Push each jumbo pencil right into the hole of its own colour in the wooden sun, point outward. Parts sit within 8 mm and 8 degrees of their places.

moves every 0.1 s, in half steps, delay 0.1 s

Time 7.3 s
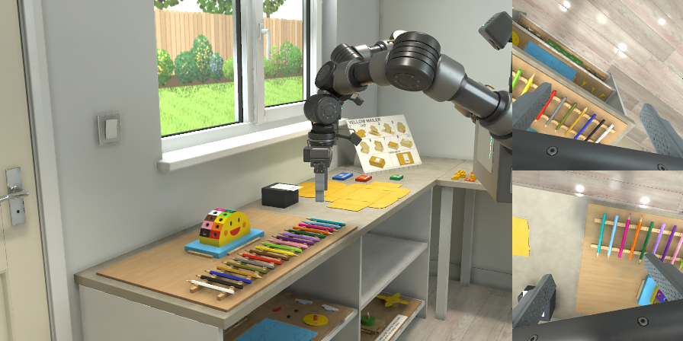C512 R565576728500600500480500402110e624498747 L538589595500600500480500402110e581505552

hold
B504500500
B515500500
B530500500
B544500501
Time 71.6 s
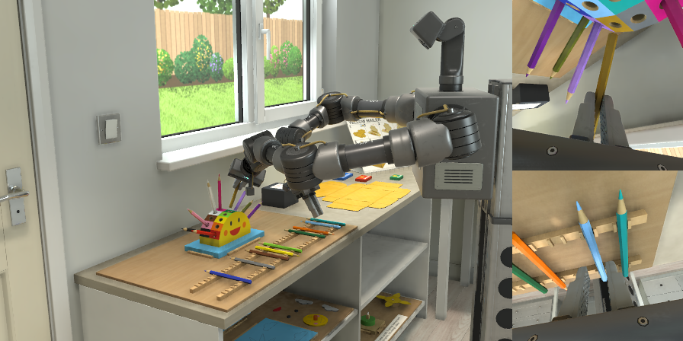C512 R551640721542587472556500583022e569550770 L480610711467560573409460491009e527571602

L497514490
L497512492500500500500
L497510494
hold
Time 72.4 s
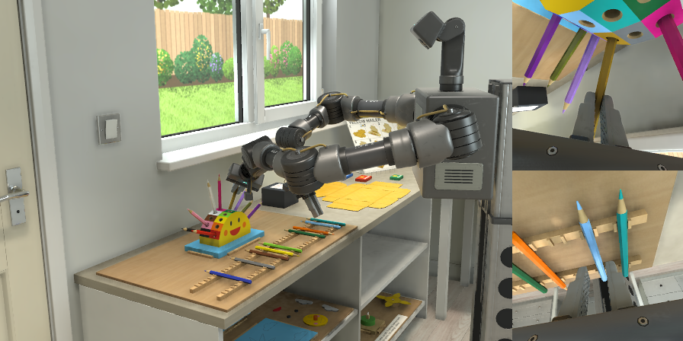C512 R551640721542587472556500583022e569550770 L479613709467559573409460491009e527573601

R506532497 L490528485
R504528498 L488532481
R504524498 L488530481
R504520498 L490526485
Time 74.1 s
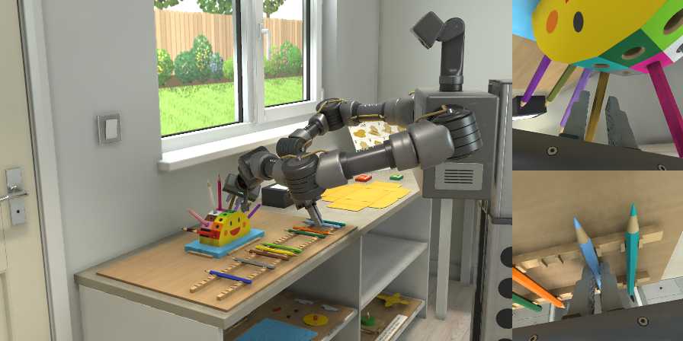C512 R553649720542587473555500583009e568556769 L476620705467560573409461491022e528577598

hold
R500492500 L506490487
R500482500500502502500 L513480476
R492468499501504512500 L522482463500498496500
R481460496503504524500 L533490454497494490500
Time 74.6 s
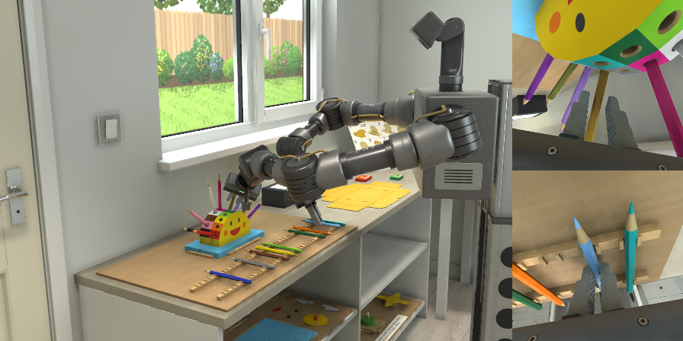C512 R553647720541587473555500583009e568555769 L478619703467560573409461491022e527577595

R469456496504504534500 L549496437492490483500
R459454497505506538500 L561496422489486477500e494490436
R451454496505506540500 L565500409487482473500
R447454495505506540500 L565504405486480469500
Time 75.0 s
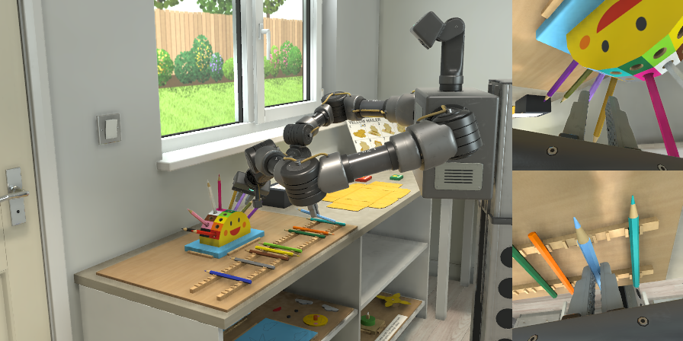C512 R547639720522594474557509582009e574549776 L486617691469566568406469487022e526577584

R442456491505506540500 L559510410484478468500
R436460492505508538500 L552514417482476468500
R433462492505508540500 L545518428480474470500e494472483
R431464493507506539500 L536522435480474472500e490456487
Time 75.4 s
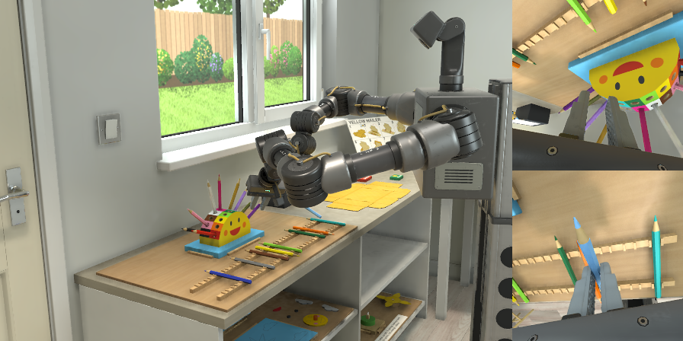C512 R536630718495597477557522580009e577544779 L498618673474578557404487474022e526574575

R428466491507506539500 L529524442480474472500e489446491
R428468489507506539500 L522526447480472472500e490444497
R428470487507506539500 L516530454481472474500e489442511
R428470487507506539500e486494484 L511532460479472476500e492444517
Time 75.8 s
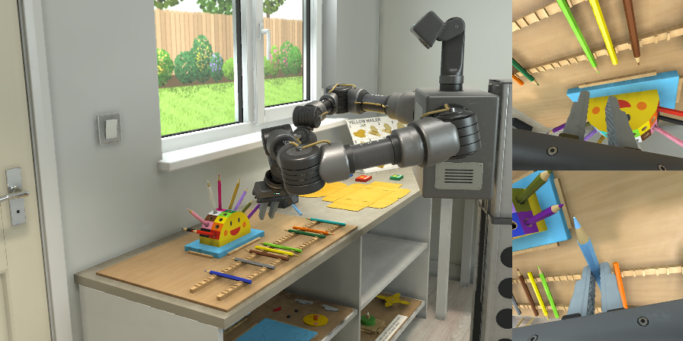C512 R522623716468593482553533578009e576542778 L504623661481589542409500458022e524565573

R428472489507508539500 L506532465479470476500e492448531
R430474489509508539500 L500530470479470478500e494454535
R434478486509508539500 L499534472477470481500e496458545
R436478484509506541500 L495534474478470483500e498460549
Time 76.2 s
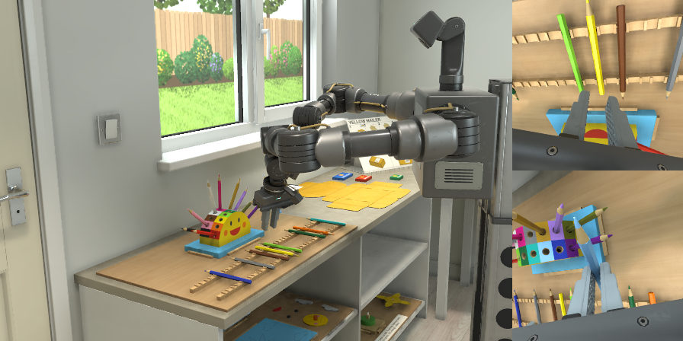C512 R507618714444582489547542578009e573542774 L506629654488596526420507440022e522555577

R441480483507506539500 L493534479476468485500e497472559
R447480482507508539500 L492532481476468485500
R453482480507508539500 L492530481478472487500e503484558
R459482479509508541500 L492524483483478490500e502478548
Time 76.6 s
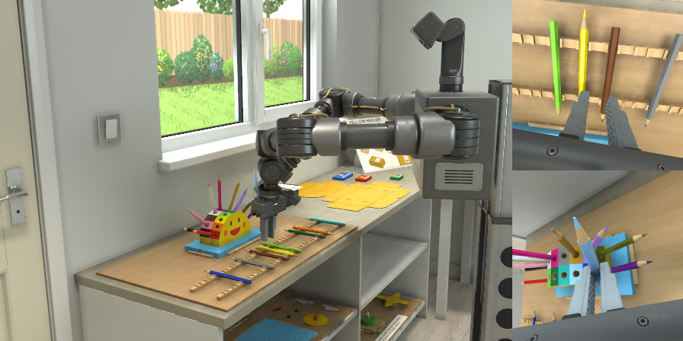C512 R495614711424565496538549578009e569547770 L504636650496600509436504423022e522550588

R469484478509506541500 L495514489489486495500e502482532
R477486479509508539500
R485490480508508535500
R494492481508508531500
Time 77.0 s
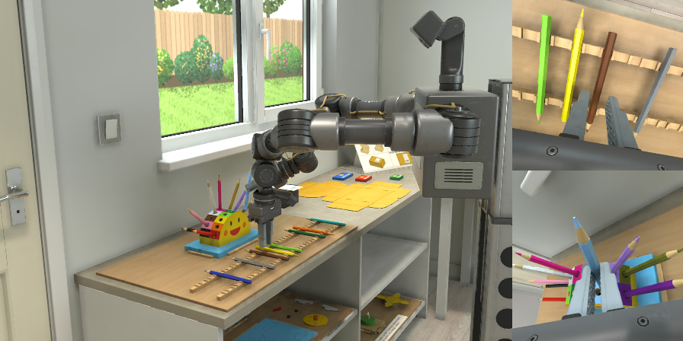C512 R488610706409542504528553580009e566551766 L503640647500600500445500417022e523547595

R496496486504504520500 L500500498
R495504491
R495512493
R495514495
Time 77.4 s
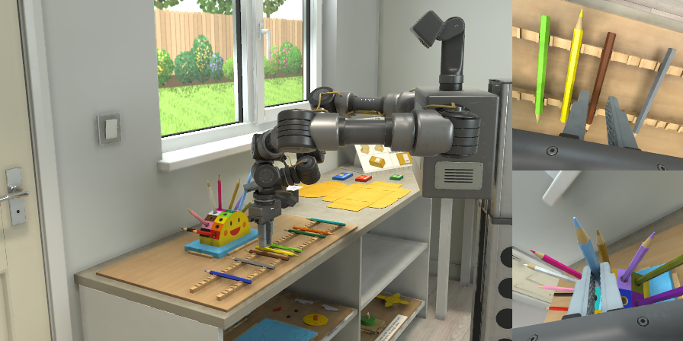C512 R487610703404528508523554581009e559546756 L503640647500600500445500417022e523547595

R495512493
R497510492
hold
hold
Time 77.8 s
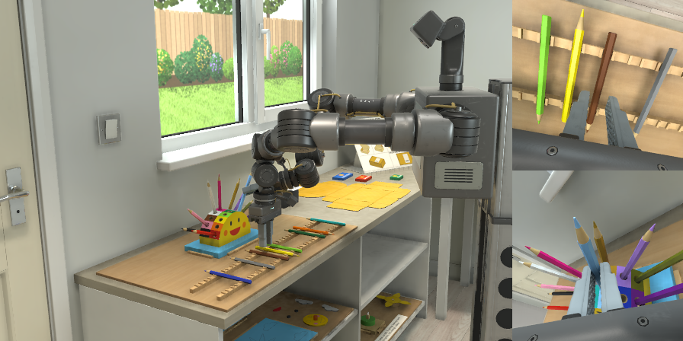C512 R486612702405529508523554581009e558547754 L503640647500600500445500417022e523547595

hold
R495510495 L500514500
R493518489 L500526500
R490526485 L500532500
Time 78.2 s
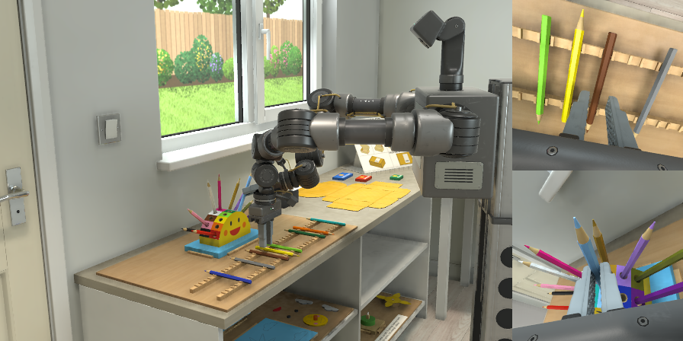C512 R486613702404528508523554581009e558547754 L503640647500600500445500417022e523548595

R488530483 L498530500
R490528483 L498524500
R492522487 L500520500
R493516491 L500514500
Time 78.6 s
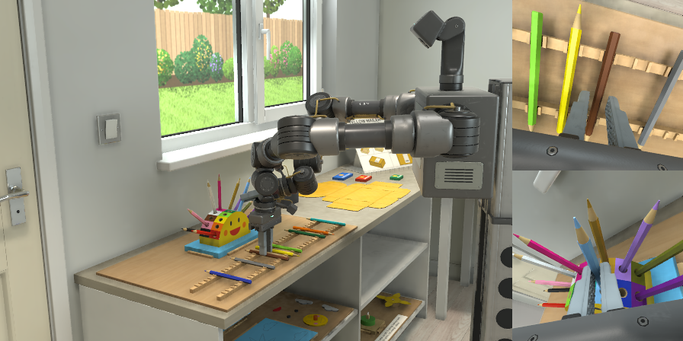C512 R484618699404528508523554581009e556550749 L503646647500600500445500417022e523552595

L500510500
L498506500
L498504500
hold
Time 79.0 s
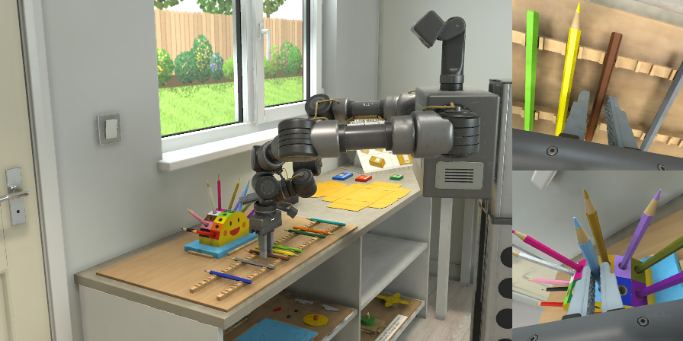C512 R484619698404528508523554581009e555552748 L503648647500600500445500417022e523554596

R498506498502500500513 L500500500500500500478
hold
L498502500
R498502500500500498500
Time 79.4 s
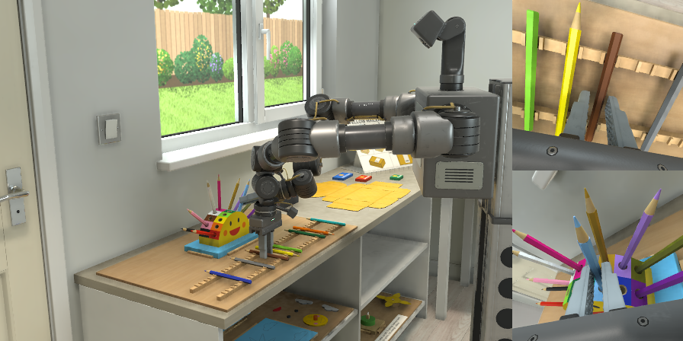C512 R484620698404528509523554581019e555552747 L503648647500600500445500417014e523554596

hold
hold
hold
hold
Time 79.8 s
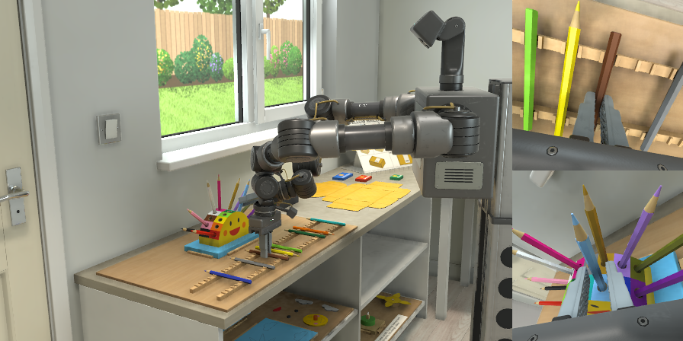C512 R483620698405529509523554581022e555552748 L503649647500600500445500417009e523554596

Re495490493
R500500500e491476477 Le500500500
R500500498e486464468 Le500500498
Re483466462
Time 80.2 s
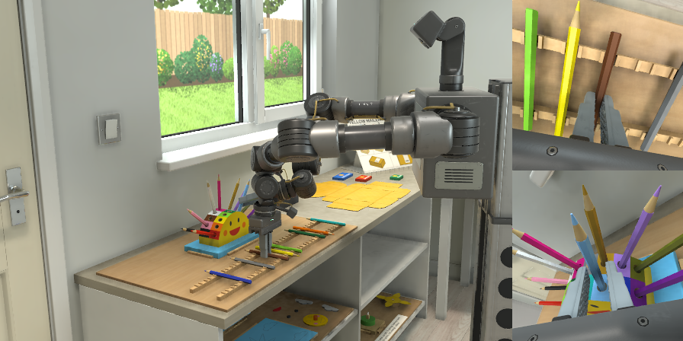C512 R483620698405529508523554581022e554550746 L503649647500600500445500417009e523554596

R500500500500500500500e487468461
Re487470459
Re488470453
R506500499e489480461 L500498500
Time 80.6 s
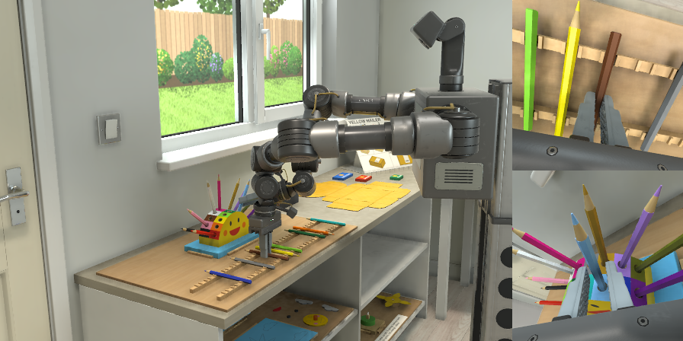C512 R483620698404528508523554581022e552543738 L503649647500600500445500417009e523554596

R520496496e501494490 L500490500
R529496488500500496500e505516528 L495478493500498504500
R527496470499500488500e510542547 L481462478506492513500
R518498453500500480500e510568545 L463450462509488521500
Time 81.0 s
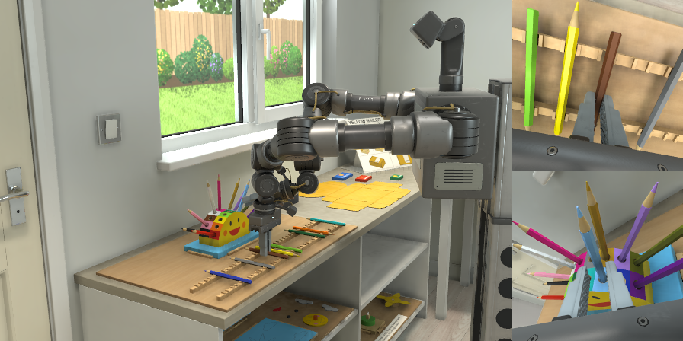C512 R487619696405530508524554581022e551541735 L502646647498600501445499416009e523552595

R516494434500500470500e504580514 L448440454514484529500
R515494430501498464500e496562480 L440434457516482530500
R518492435499498460500e491526457 L435434466518480532500
R522494449499500460500e483478446 L433434476520480532500
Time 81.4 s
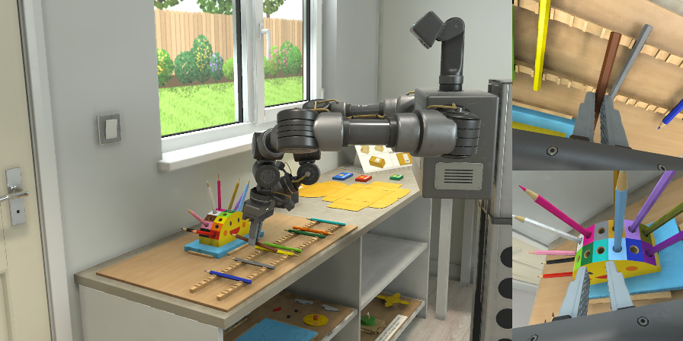C512 R490619684413550507534548581022e552554738 L492634638479597509456498410009e522545580

R526496463499500460500e488446449 L432436486520480532500
R527496472499498460500e490440465 L431438495520482532500
R532502484499498460500 L430444505522482532500
R538504495499498458500 L431446513522482532500
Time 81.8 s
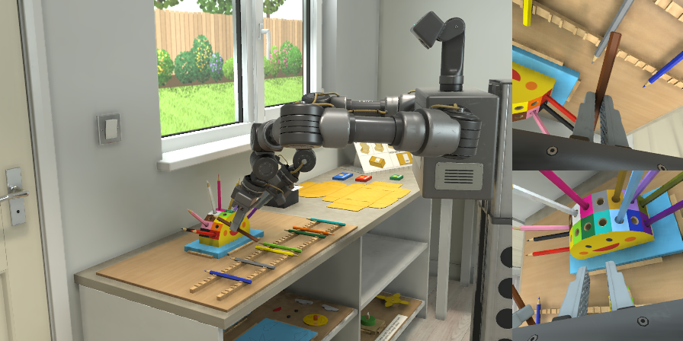C512 R496618677430571506545538581022e549547730 L478622636457589517468503405009e523541569

R545512508499498458500e505460507 L432450519524482531500
R553516520497496458500e508446515 L435454526526484531500
R564522530497496460500e511448523 L439458532526486531500
R575528539497496460500e512468531 L444464537526486529500
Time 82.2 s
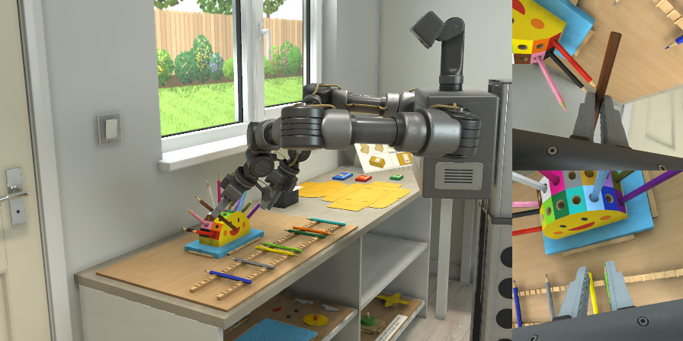C512 R505620679452588504552525582022e550539730 L465612640437574525478513403009e524542565

R587538550497498460500e515476542 L447470543528488529500
R592544557497498460500 L452476548530488529500
R596548561498498464500 L460484553530490531500e498536518
R596550559498498466500 L469488556530490531500e495536527
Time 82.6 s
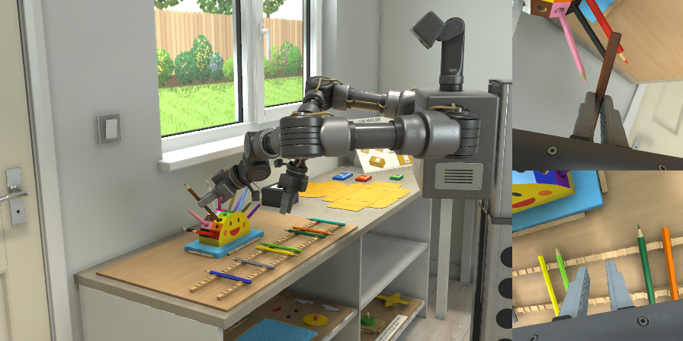C512 R522628688477597502556512582022e553534738 L455606648422555531483528406009e523547566

R596550557498498470500 L477496561530492529500e496544533
R587546552499498476500 L488504562532492528500e498548545
R572538541498498482500 L496514563532494528500e499546555
R550526528498498486500 L505518558530496527500e498540567
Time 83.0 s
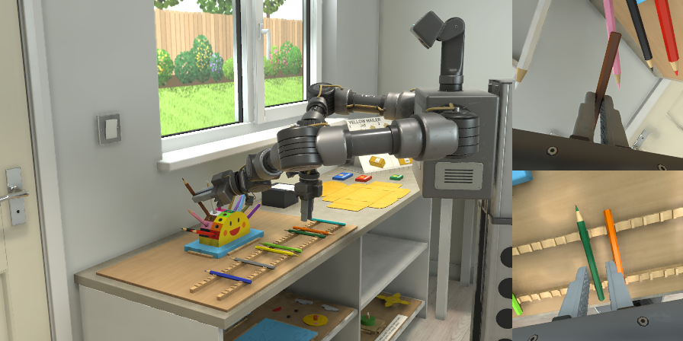C512 R540637699495600500556502583022e557540750 L450605660412532534482544412009e523555573

R526514515 L510518549523498521500
L513516537516500516500
L509516521
L507516511
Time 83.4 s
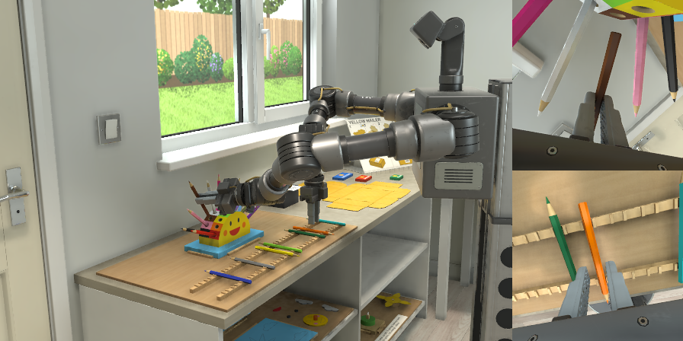C512 R545640702500600499556500583022e559543755 L452609669408515536477553419009e523562584

L505512507
L507510507
L505510507
L505510505
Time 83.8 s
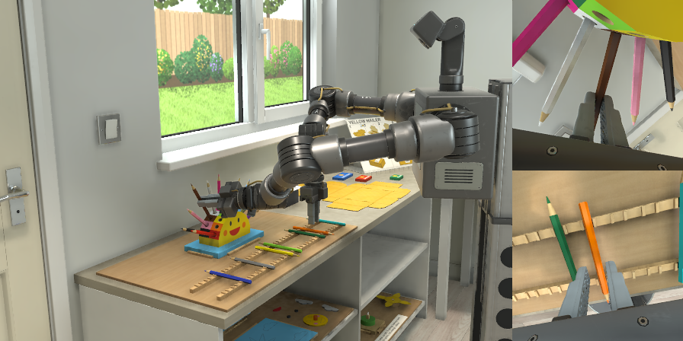C512 R545640702500600500556500583022e559543754 L453611670408514536476553419009e523564587

hold
hold
hold
R500514500 L504510503
R500526500 L507518509500498500500
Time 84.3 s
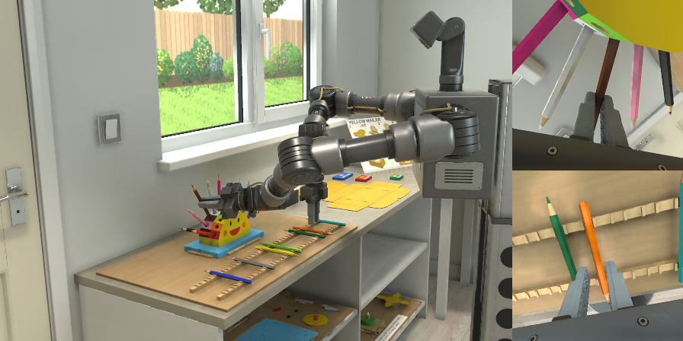C512 R545640702500600500556500583022e558543754 L453612671408514536476553419009e524565588

R500532500 L510526515
R498528500 L510528517
R500524500 L510526515
R500520500 L509522511
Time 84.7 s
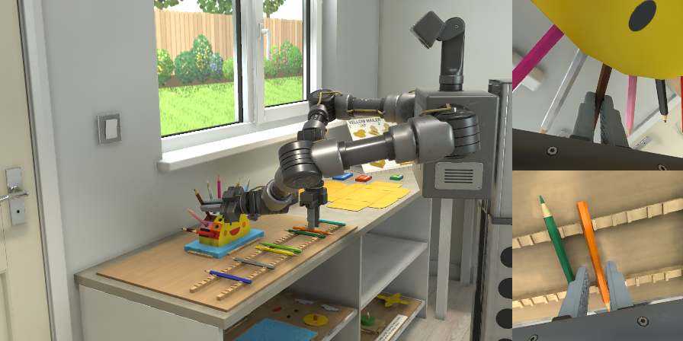C512 R544645702500600500555500583022e558547754 L455616673408514535477553419009e524568591

R500514500 L507514507
R500510500 L502508504e504516500
L502506504
hold
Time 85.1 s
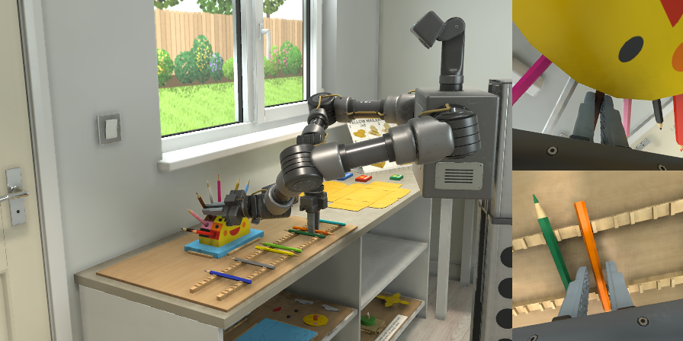C512 R545648702500600500555500583022e558550754 L456619674407514535477553419009e525571593

L502506504500502498500
R500502502500500500478 L500506504500502498513
hold
hold
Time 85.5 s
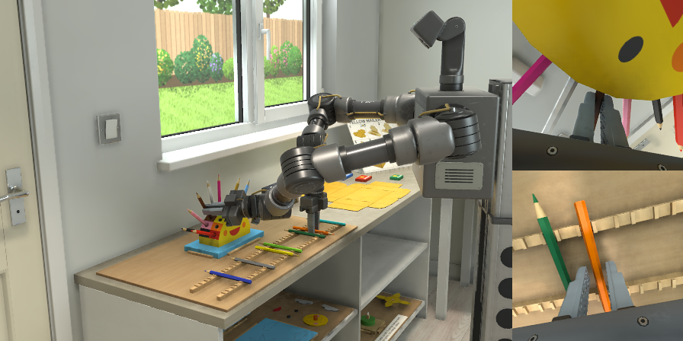C512 R545649702500600500555500583022e558550754 L456619674408514536477554419010e525572592

hold
L500498498
hold
hold
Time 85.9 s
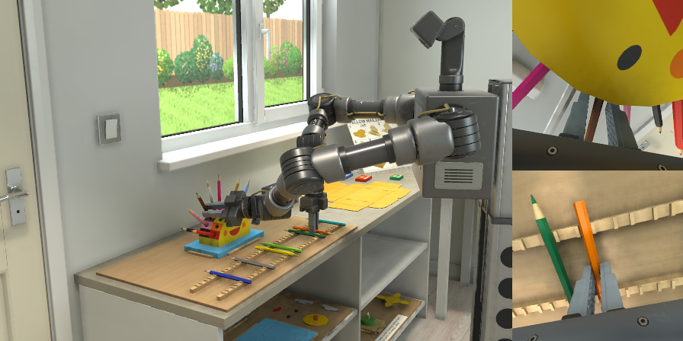C512 R545649702500600500555500583009e558550754 L456620675408514536477554419022e526572592

hold
R500492500 L515496492
R498480500500502500500 L528490484498500498500
R494468497499512506500 L538488481489502493500
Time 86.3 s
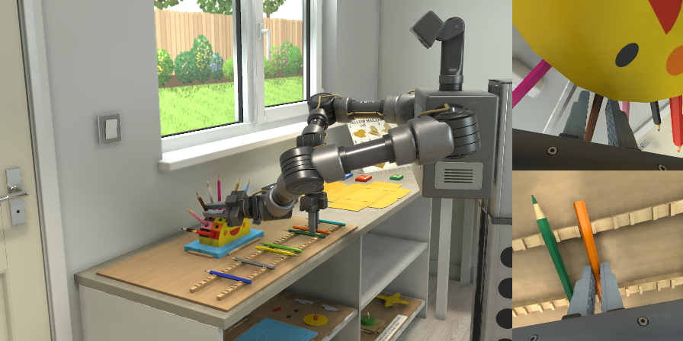C512 R544648702500600500556500583009e558550754 L457619674408515536477554419022e525572592

R485458494497522510500 L538490483480506488500
R474450489496532515500 L544496480474508483500e493478446
R464446484494536515500 L549500474469510482500
R453448476492536515500 L553508469469512480500
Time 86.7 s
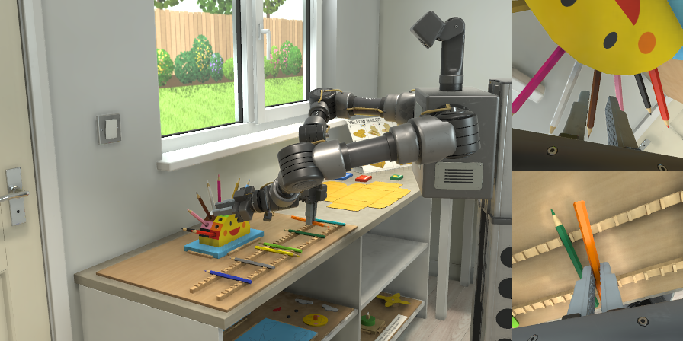C512 R541639701492600498568507573009e559545755 L466618670411528537478544413022e524568583

R444448471492536515500e497464488 L554516467469512480500
R437448466490538517500 L558524467469514480500e508522455
R431448462488538518500 L560528464469516480500e510520467
R426452459488536516500 L560532464471516479500e507514477
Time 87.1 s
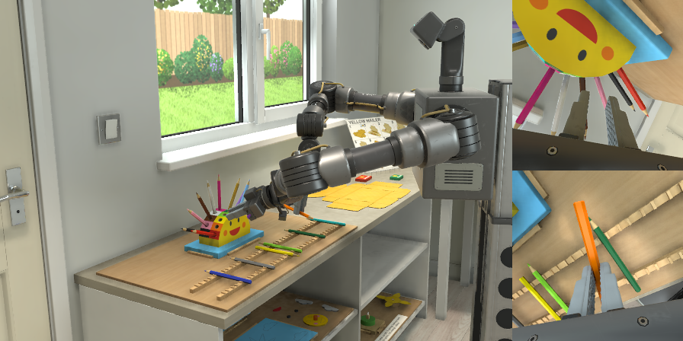C512 R529629695481598495583519552009e558539753 L477621664419547537474528408022e525570572

R422456455488536516500 L564538466471516479500
R416458454486536516500 L565540468471518477500
R413458452484534516500 L565542470471518477500
R411462451484534514500 L567542473473520477500e498492512
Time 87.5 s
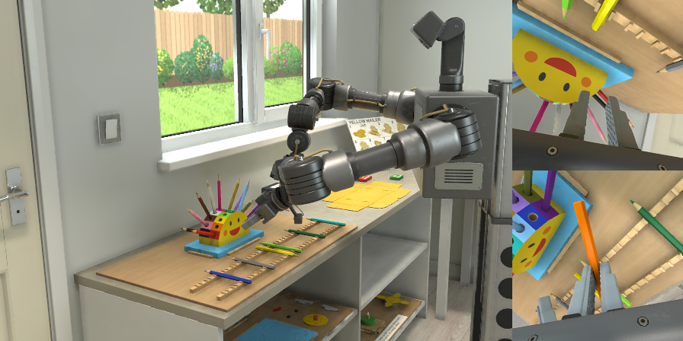C512 R513620686469595493591531528009e555535746 L489628657431564535465514407022e526573568

R409466449482534514500 L570542479473520477500e492486517
R407470447480534515500 L572540483475522477500e495486521
R409474449480534515500 L571538489475522477500
R411478451480534515500 L566534496477520479500
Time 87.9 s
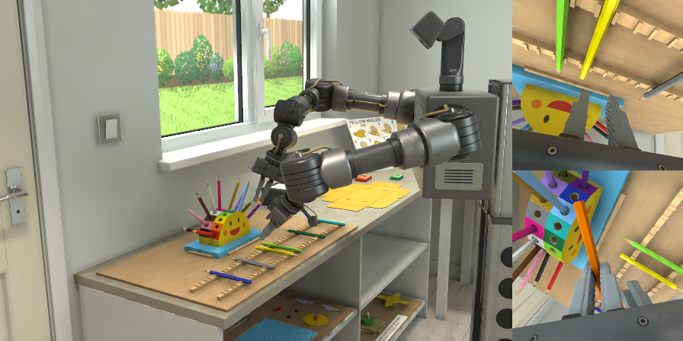C512 R495614676459590489591542502009e552535736 L503635653447578532453504412022e525571571

R411482449480534515500 L559526501482518482500e494482531
R413488452478532515500 L536514501489512489500e494482519
R418492454476532515500 L514504500e497488508
R422500457475530513500
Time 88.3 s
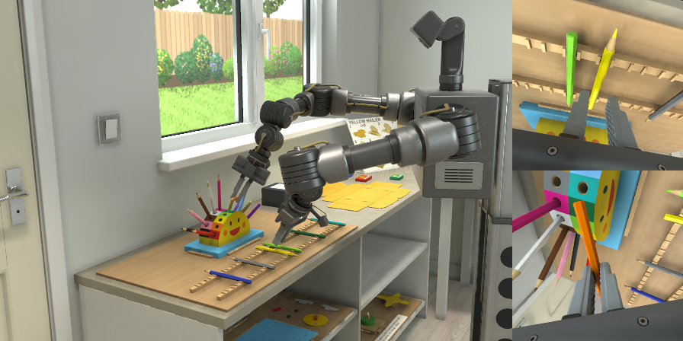C512 R478610666448585487584548475009e549539725 L512639653458586528444500417022e524568575

R426504459475530513500
R433510464473530513500 L500500500
R440516469471530514500
R446524474471528514500
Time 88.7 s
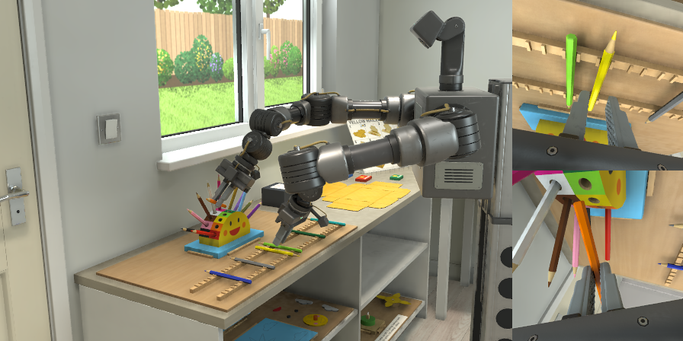C512 R464611658439577485572548450009e547546715 L512640652458586528444500417022e524568576

R455530479471526514500
R468532486473524511500
R479532495477520509500
R492524501487512506500
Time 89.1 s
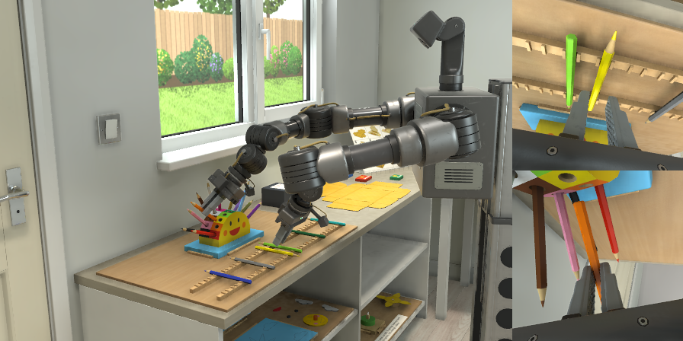C512 R455617654430569483558541430009e547555710 L512640652458586528444500417022e524568576

R501516508
R507512509e500500514
R509510509
R507508509
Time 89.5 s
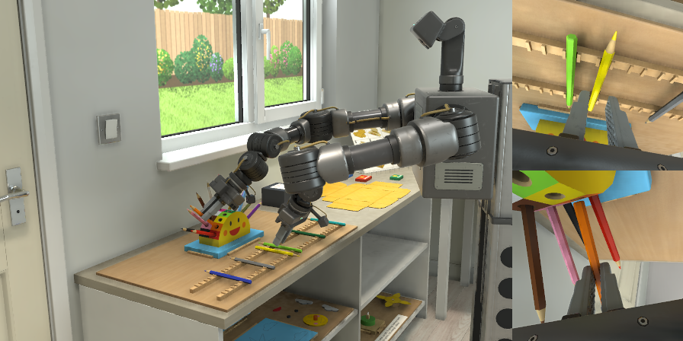C512 R456620656428567483554539426009e548559712 L513640652458586528444500417022e524568576

R505506509
hold
R502502504500500500500
hold
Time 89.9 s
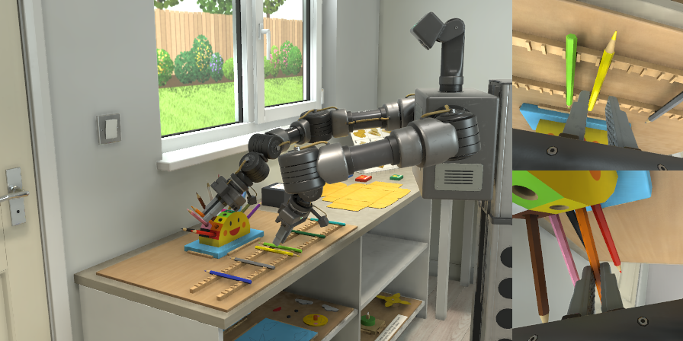C512 R456621657428567483555539426009e548560714 L513640652458586528444500417022e524568576

hold
hold
R505506507 L498514502
R510514513 L497526504
R513520521 L497532506
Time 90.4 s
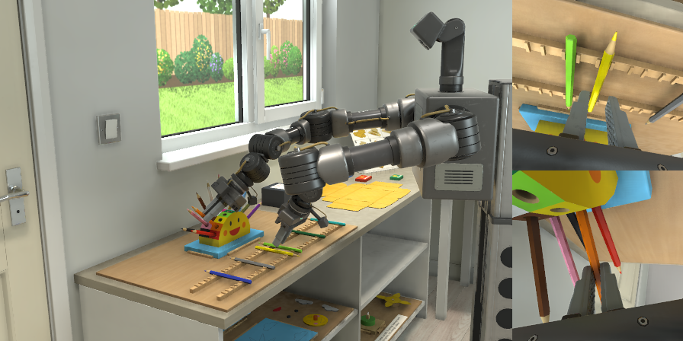C512 R457622658428567483555539426009e548560715 L512641653458586528445500417022e524569576

R515522524 L497528506
R515520522 L497522504
R512516519 L496520502
R507510511 L498514500
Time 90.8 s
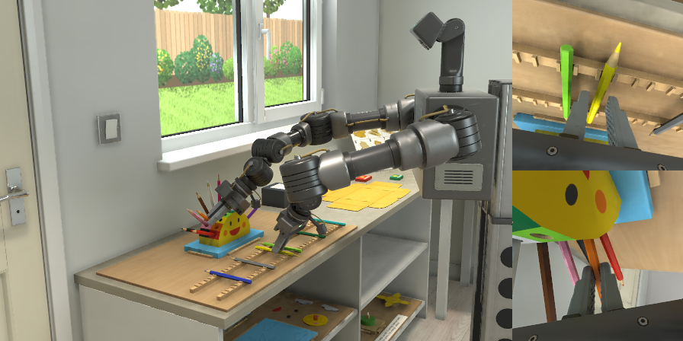C512 R459626662428567483555539426009e549562720 L511646654458586528444500417022e525573576

R503506506 L498510500
hold
hold
hold
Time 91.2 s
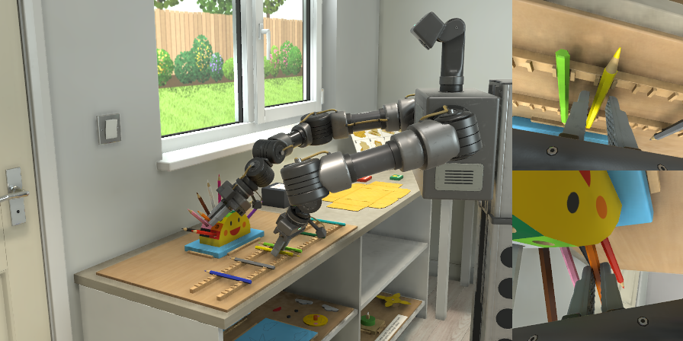C512 R460626662428567483555540426009e549563722 L511648654458586528444500417022e526575576

R502506504500500500513 L500502502500500498478
hold
hold
R500506504
hold
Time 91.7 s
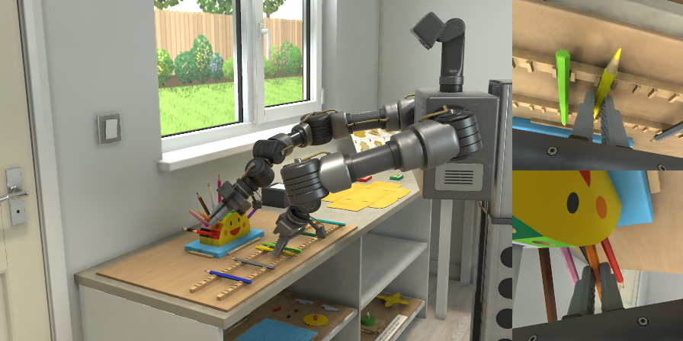C512 R460627663428567483555540426014e549563722 L511648654459587528444500417009e526575576

hold
hold
hold
hold
